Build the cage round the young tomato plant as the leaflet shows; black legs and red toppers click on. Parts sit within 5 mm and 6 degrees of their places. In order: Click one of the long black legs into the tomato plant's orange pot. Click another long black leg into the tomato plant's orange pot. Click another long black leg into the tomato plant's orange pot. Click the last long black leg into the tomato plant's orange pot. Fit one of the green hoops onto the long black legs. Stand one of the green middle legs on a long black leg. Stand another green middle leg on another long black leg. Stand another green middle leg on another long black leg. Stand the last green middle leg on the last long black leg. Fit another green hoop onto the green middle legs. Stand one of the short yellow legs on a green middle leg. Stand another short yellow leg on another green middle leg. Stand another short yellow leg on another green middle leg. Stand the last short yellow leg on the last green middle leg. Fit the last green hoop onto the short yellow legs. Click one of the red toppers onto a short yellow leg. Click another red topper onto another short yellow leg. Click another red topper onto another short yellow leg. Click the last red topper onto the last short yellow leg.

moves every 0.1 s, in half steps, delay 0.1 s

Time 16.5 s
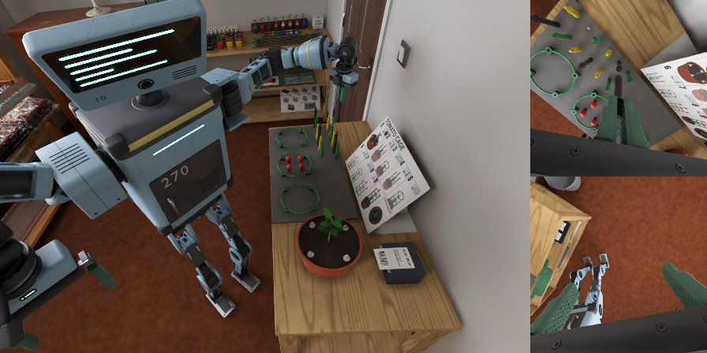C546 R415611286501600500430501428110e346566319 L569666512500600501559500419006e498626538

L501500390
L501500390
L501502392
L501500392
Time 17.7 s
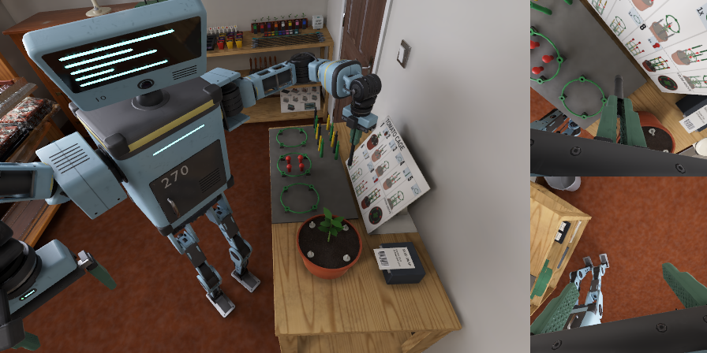C546 R415611286501600500430501428110e346566319 L568666442500600500559500419006e527622510

L501502392
L501502392
L501500390
L501500390
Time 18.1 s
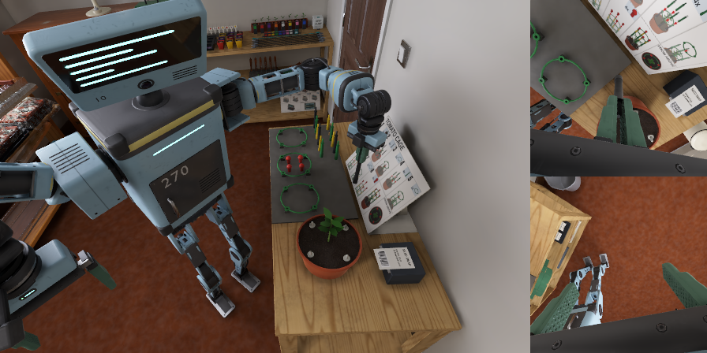C546 R415611286501600500430501428110e346566319 L568666419500600500559500419006e536620491

L501500390
L499500392
L499500392
L497500391e497490393
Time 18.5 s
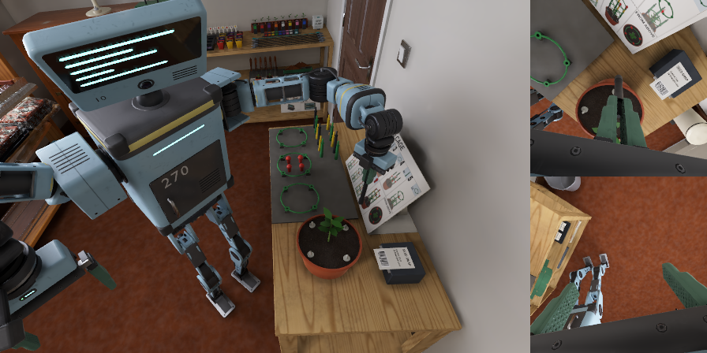C546 R415611286501600500430501428110e346566319 L567666394499600500559500419006e540619469

L493500391e489490391
L491500391e481494390
L483504392e475500392
L470502399
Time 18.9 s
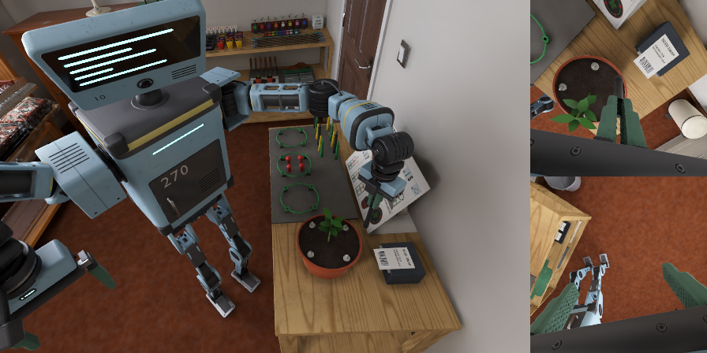C546 R415611285501600500430501428110e346566319 L564667368499600500559501419006e535618439

L448504422
L430512446
L440532471
L461548489
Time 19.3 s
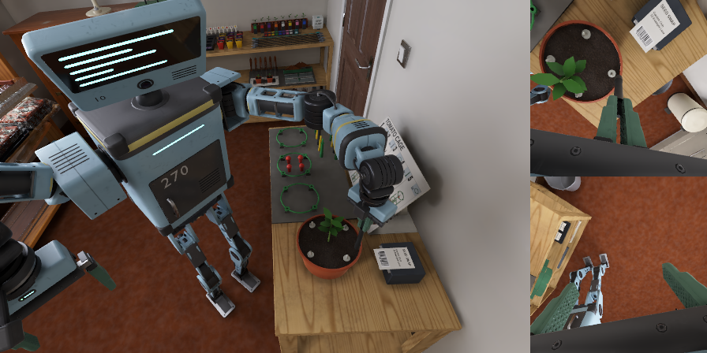C546 R415611285501600500430501428110e346566319 L552669355500600500558500419006e532618430

L480548496
L492536499
L500518500
hold
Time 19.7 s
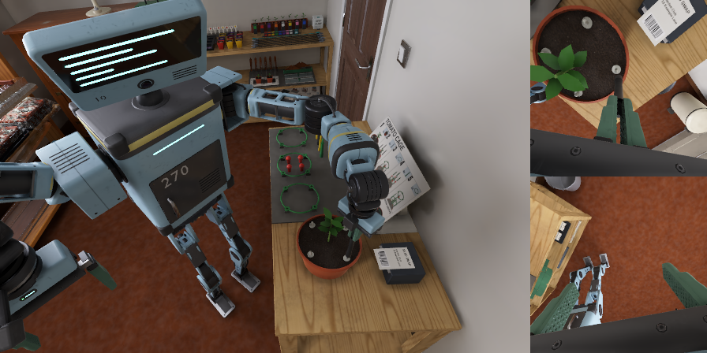C546 R415611285501600500430501428110e346566319 L549678354500600500559500419006e532623430

L500500500
hold
L500500502
L501500510
L503500518
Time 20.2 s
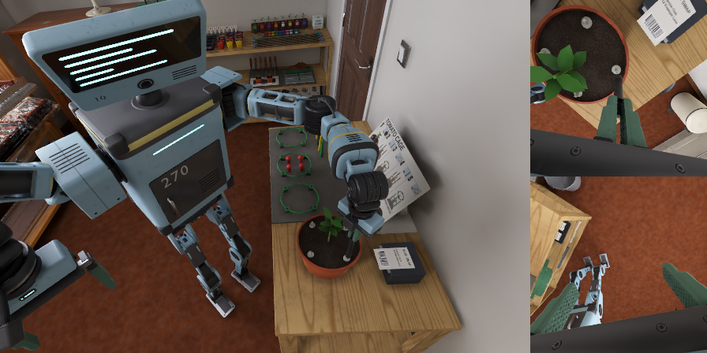C546 R415611285501600500430501428110e346566319 L549678354500600500559500419006e532623430

L503500516
hold
hold
hold
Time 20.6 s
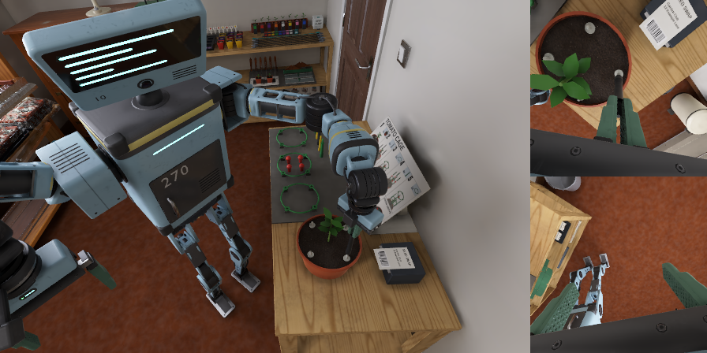C546 R415611286501600500430501428110e346566319 L549678357500600500559500419006e534623433

hold
L500500500
L500504500
L500508498
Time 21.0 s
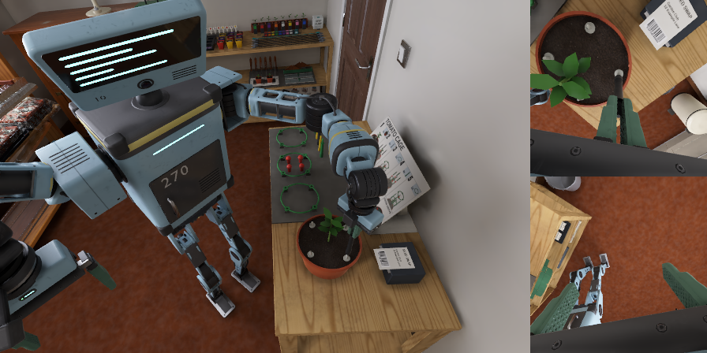C546 R415611286501600500430501428110e346566319 L549678357500600500559500419006e533623433

L502510498
L502510500
L500508500
L500508500
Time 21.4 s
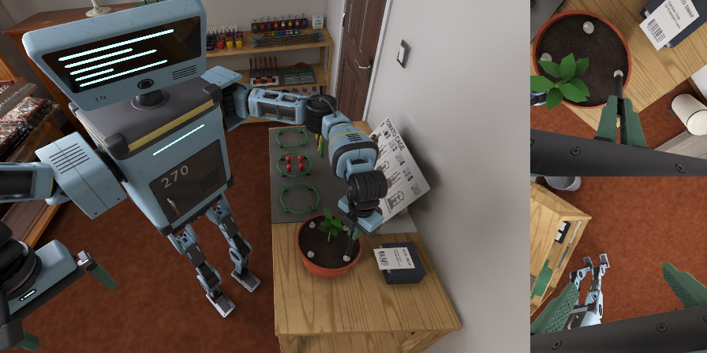C546 R415611285501600500430501428110e346566319 L549680357500600500559500419006e533624433

L500508500
L500510500
L500510500
L500510500
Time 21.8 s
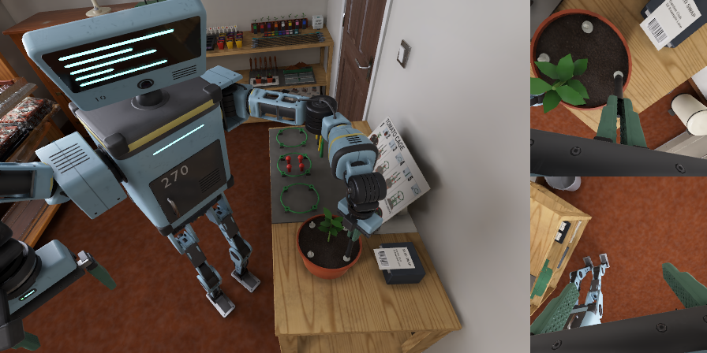C546 R415611286501600500430501428110e346566319 L549682357500600500559500419006e533625433

L500508500
L500508500
L500510500
L500510500
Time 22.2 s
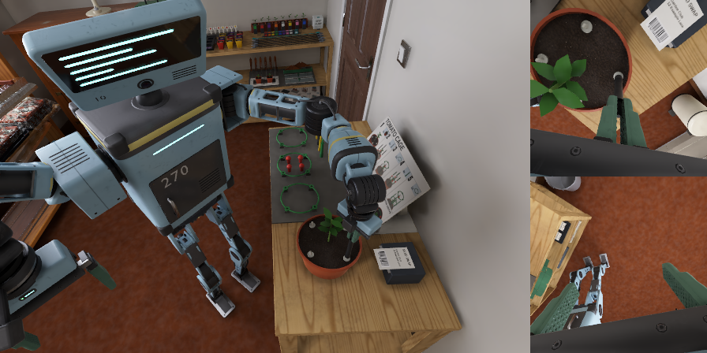C546 R415611286501600500430501428110e346566319 L549685357500600500559500419006e533626433

L500508500
L500508500
L500510500
L500510500
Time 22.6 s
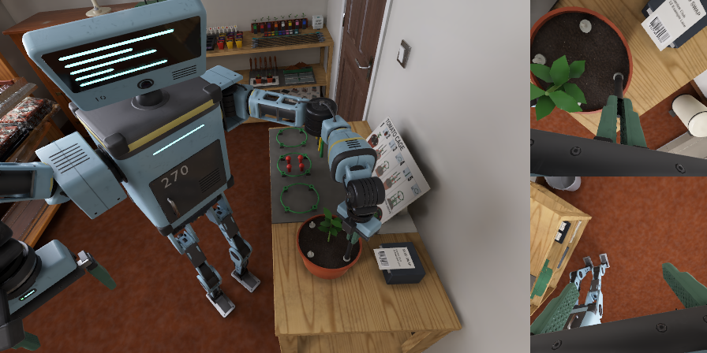C546 R415611286501600500430501428110e346566319 L549686357500600500559500419006e533627433

L500510500
L500512500
L500516500
L500522500
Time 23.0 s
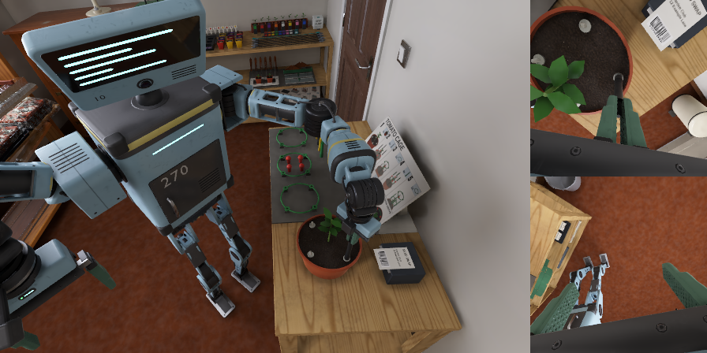C546 R415611286501600500430501428110e346566319 L549687357500600500559500419006e533627433

L500526500
L500530500
L500532500
R504502496 L502502498
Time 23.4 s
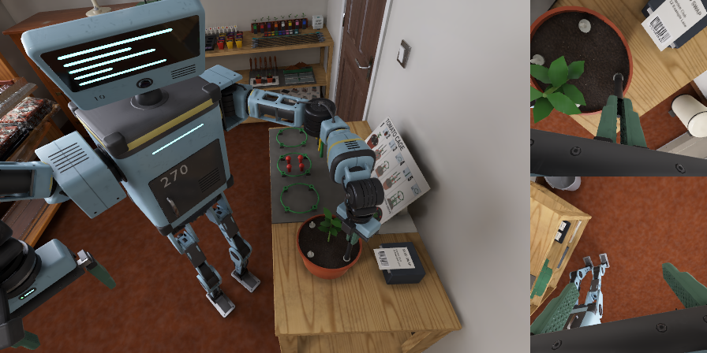C546 R415611286501600500430501428110e346566319 L549687357500600499559499419006e533628432

L502500498
hold
hold
hold
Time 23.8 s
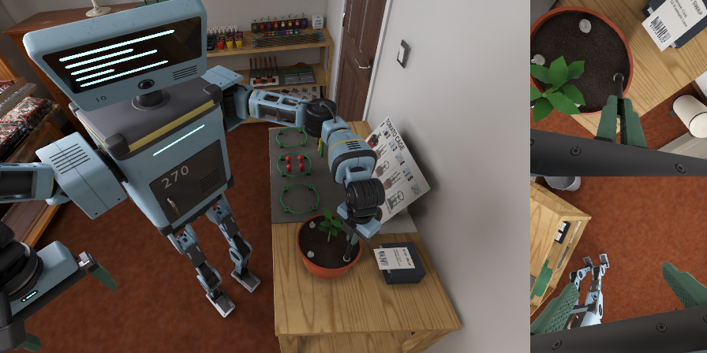C546 R415612285501600500430501428110e346566319 L549687357499600500559500419006e533628433

hold
hold
L500496500500500498500
hold
hold
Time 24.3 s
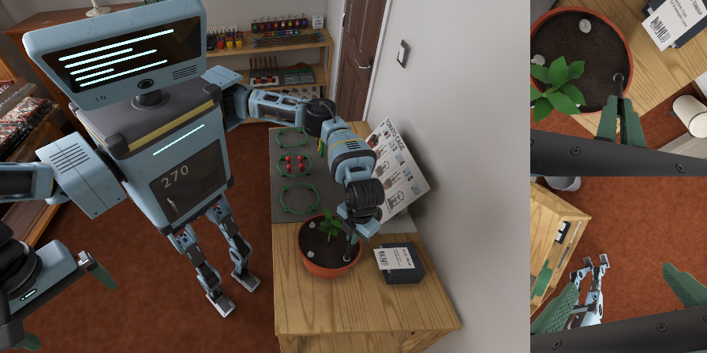C546 R415611286501600500430501428110e346566319 L549687357500600500559500419006e533628433

L500494498
hold
hold
L500500500500500500500
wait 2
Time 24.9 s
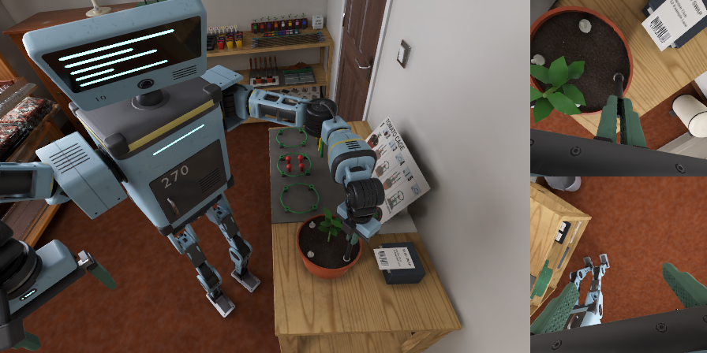C546 R415611286501600500430501428110e346566319 L549687357500600500559500419006e533628433

hold
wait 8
L500500500500500500516
L500498500
hold
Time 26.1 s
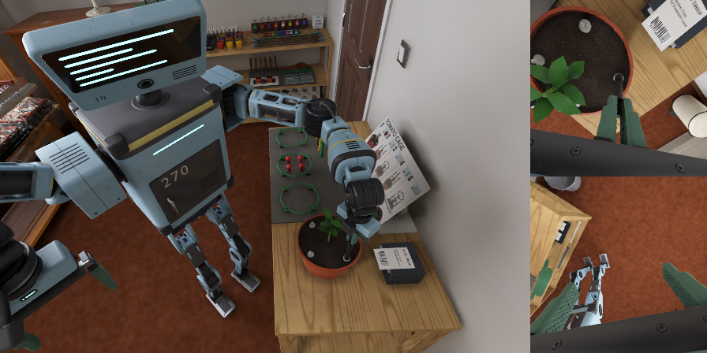C546 R415612285501600500430501428110e346566319 L549687357500600500559500419009e533628433

L500498500
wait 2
L500498500
L500480500
L500460500
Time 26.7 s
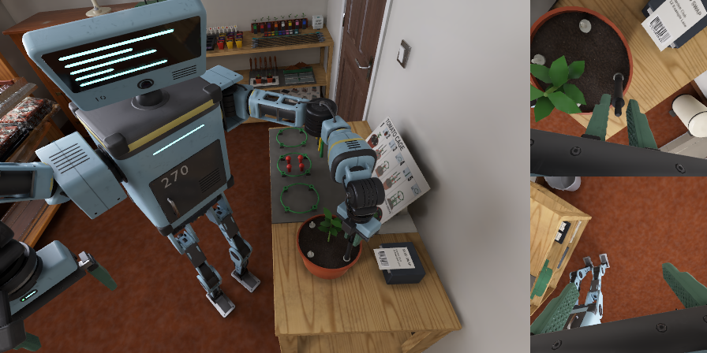C546 R415612285501600500430501428110e346566319 L549686357500600500559500419022e533627433

L499434508
L498416520
L500420548
L500440576502498500504
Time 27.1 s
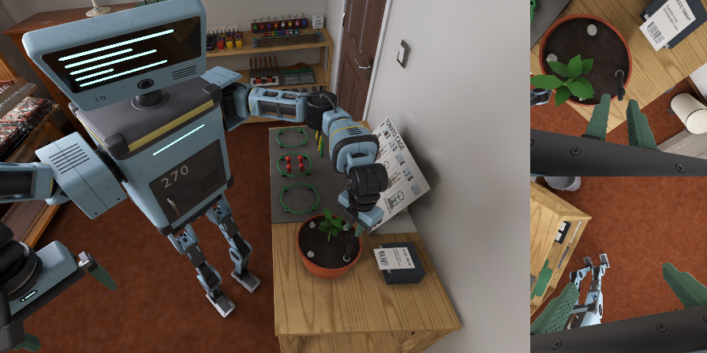C546 R415612285501600500430501428110e346566319 L549673359500600499558500419022e534621435

L500466596
L500486604
L499504608500498500500
L499512608
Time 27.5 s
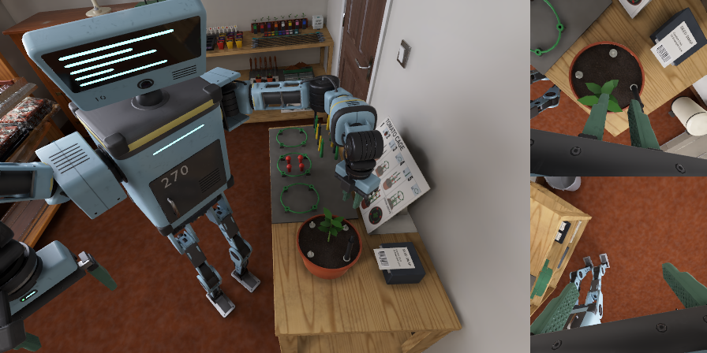C546 R415612285501600500430501428110e346566319 L550665381500600500559500419026e540618461

L499516608502498502500
L499518606502498502500
L499520606500498500500
L499520606500496500500
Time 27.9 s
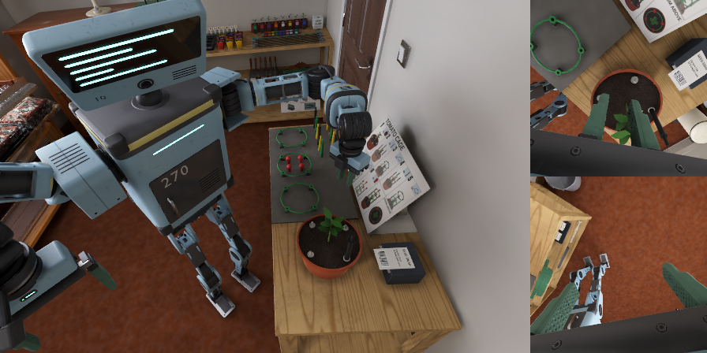C546 R415612285501600500430501428110e346566319 L550668402500600500561500420026e539620478

L499518606
L499518606
L499518606502498502500
L500518604500496502500
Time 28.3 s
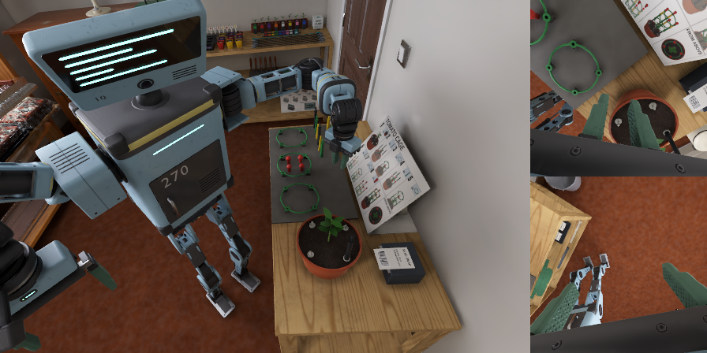C546 R415612285501600500430501428110e346566319 L551672425500600500562499421026e532623501

L500518604500496500500
L497518606
L499518606502498500500
L499520606502496500500
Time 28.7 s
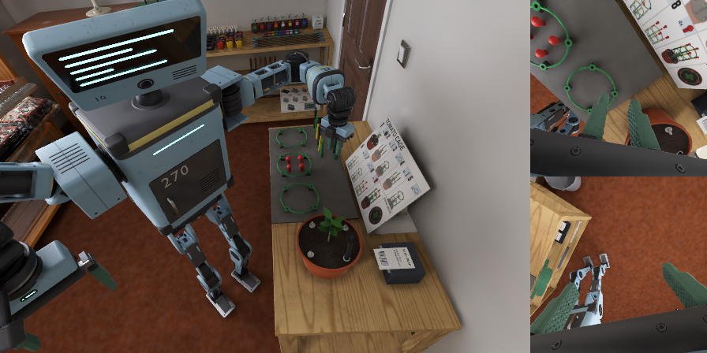C546 R415612285501600500430501428110e346566319 L551676448500600499564499423026e520624520

L499520606500496500500e429506560
L499518606500496500500e430508552
L500518604e430504546
L499518606500498500500e430500540
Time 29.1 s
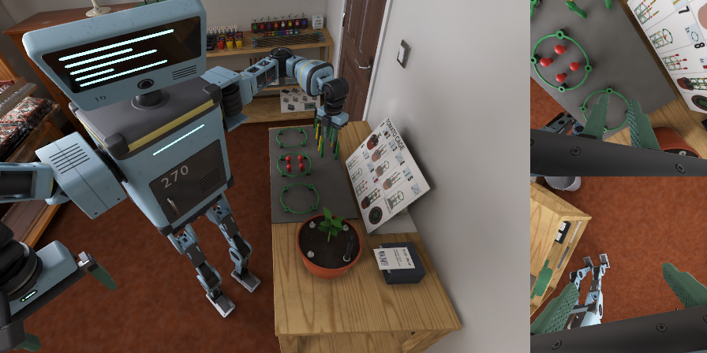C546 R415612285501600500430501428110e346566319 L551680472500600500566500425026e504624534

L499518606500496500500e433500535
L499518606e437502529
L499518606502498500500e444500524
L500518604502498500500e450500518
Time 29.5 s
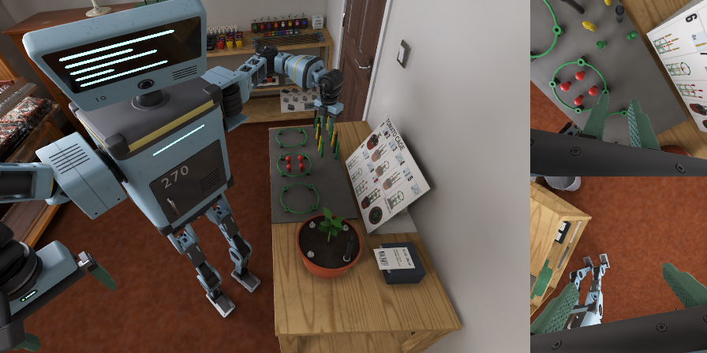C546 R415612285501600500430501428110e346566319 L552684495500600500567500426026e489625542

L500518604500496500500e457500515
R500500500 L500518604e461502513
L499518606500498500500e467502509
L499520606502498500500e475502506
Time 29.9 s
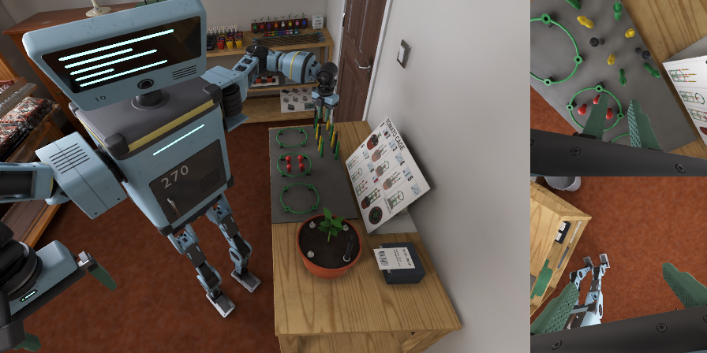C546 R415611285501600500430501428110e346566319 L552688518500600500569500427026e480625545

L499520606502496500500e484504503
L502516604e492506501
L499518606e498506500
L499518606500498498500e504508500
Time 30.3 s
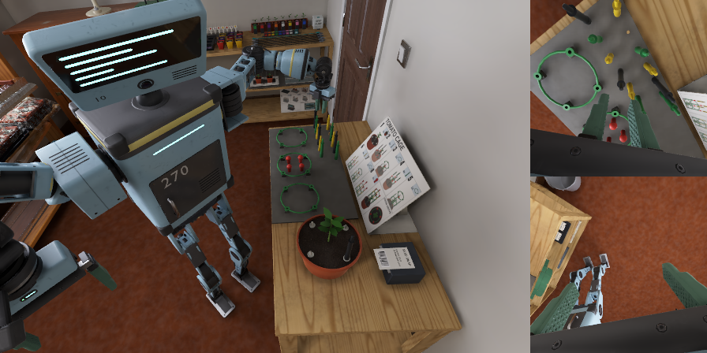C546 R415612285501600500430501428110e346566319 L552692542500600500570500429026e476626546

L500520602e512510497
L500522594502498500500e521512494
L501524580
L501526562
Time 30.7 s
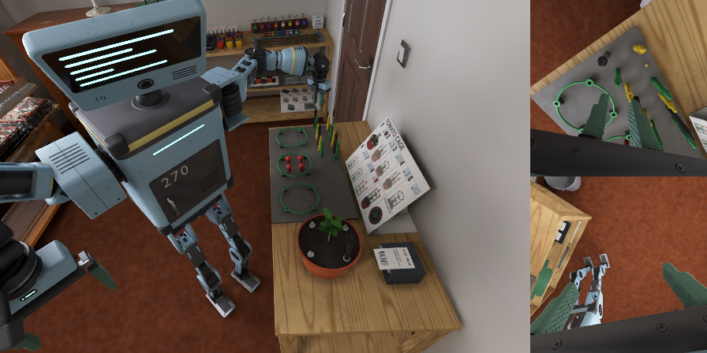C546 R415612285501600500430501428110e346566319 L552696564500600500571500430026e479628545

L501528542
L502526522
L501516508
L500506502
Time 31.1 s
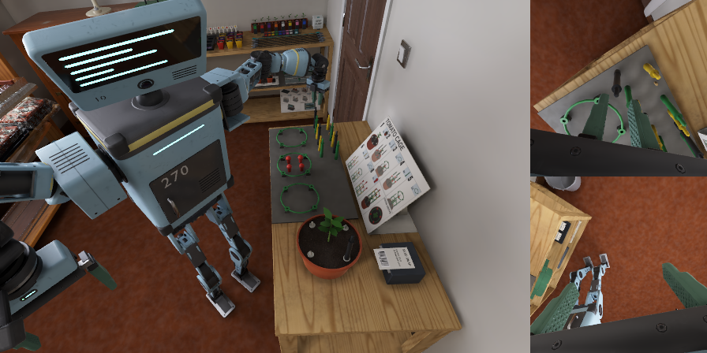C546 R415612286501600500430501428110e346566319 L553702574500600500571500430026e484631544

hold
hold
L498514500
L496528500
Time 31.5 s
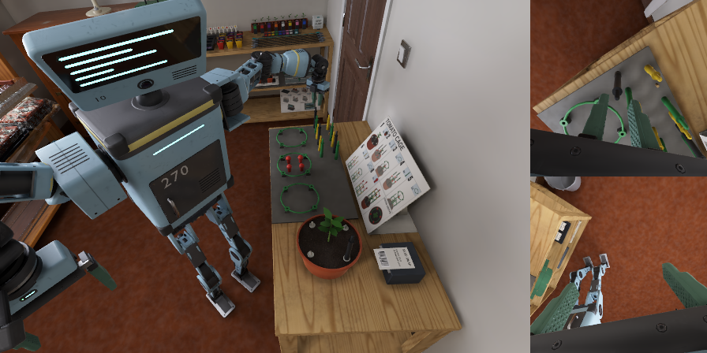C546 R415612285501600500430501428110e346566319 L553703574500600501571500430026e484631544

L496536500
L498536500
L500530500
L500524500
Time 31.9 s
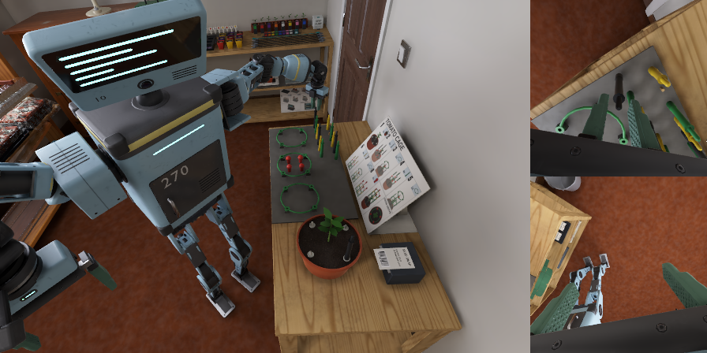C546 R415612285501600500430501428110e346566319 L552711574500600501571500430026e485634543

L500516498
L500508498
hold
hold
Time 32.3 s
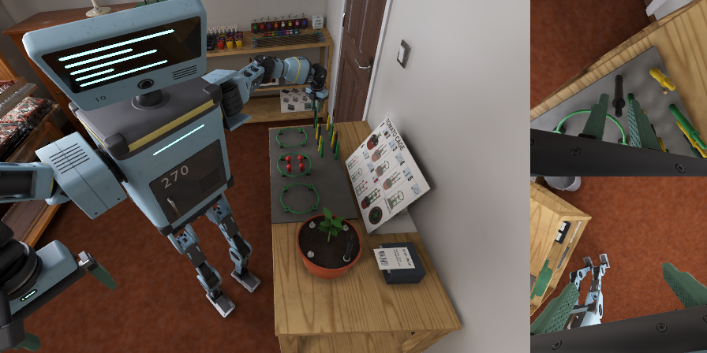C546 R415612285501600500430501428110e346566319 L552714574500600501571500430026e485635542

L500500500500500500474
hold
hold
hold
L500496500
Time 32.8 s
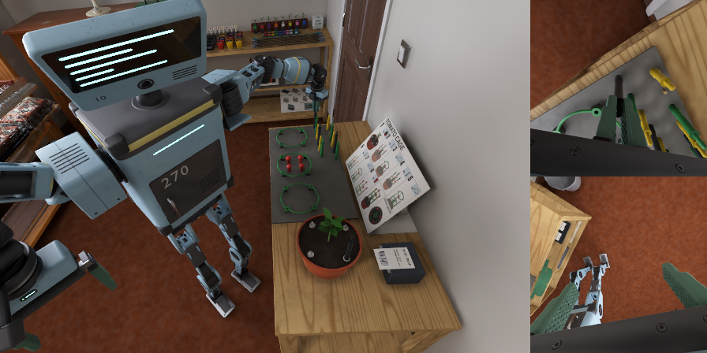C546 R415612285501600500430501428110e346566319 L552714574500600501571500430007e485635542

L500478500e492498503
L500456500
L502428500
L506408498
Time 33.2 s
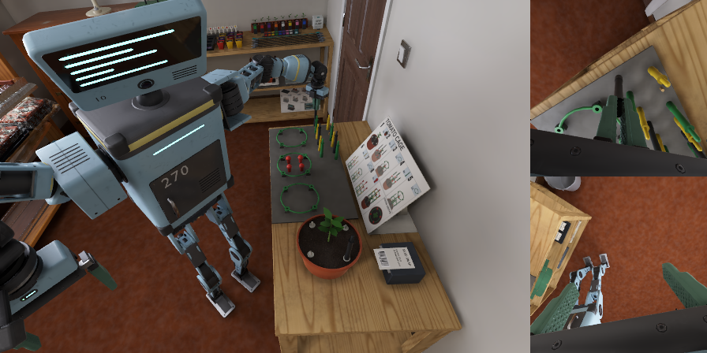C546 R415612285501600500430501428110e346566319 L552709574500600501571500430007e484634543

L519398493
L535402487e521470494
L560420479
L579442472
